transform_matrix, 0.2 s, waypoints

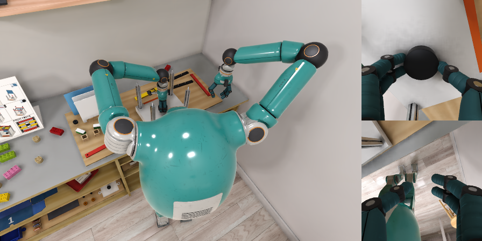R 299 -241 254, 0 1 -100, -6 -100 -1, 31, tips 0 -25 145, 12 23 147, -12 23 147. L 411 32 79, 0 -3 -100, 99 -14 0, 48, tips 0 33 145, 12 -32 147, -12 -32 147. Base. Camera -383 159 1001, 58 -18 -79, -20 -98 8
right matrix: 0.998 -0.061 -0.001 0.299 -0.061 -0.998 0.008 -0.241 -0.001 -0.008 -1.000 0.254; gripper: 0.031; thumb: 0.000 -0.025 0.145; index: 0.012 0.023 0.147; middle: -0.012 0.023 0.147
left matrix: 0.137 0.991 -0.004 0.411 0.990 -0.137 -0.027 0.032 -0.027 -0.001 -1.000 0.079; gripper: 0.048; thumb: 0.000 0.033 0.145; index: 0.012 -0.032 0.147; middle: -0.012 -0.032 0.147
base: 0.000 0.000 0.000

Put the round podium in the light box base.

right matrix: 0.998 -0.061 -0.001 0.299 -0.061 -0.998 0.008 -0.242 -0.001 -0.008 -1.000 0.254; gripper: 0.030; thumb: 0.000 -0.024 0.145; index: 0.012 0.023 0.146; middle: -0.012 0.023 0.146
left matrix: 0.137 0.991 -0.004 0.411 0.990 -0.137 -0.027 0.032 -0.028 0.000 -1.000 0.074; gripper: 0.033; thumb: 0.000 0.019 0.143; index: 0.012 -0.021 0.145; middle: -0.012 -0.022 0.145
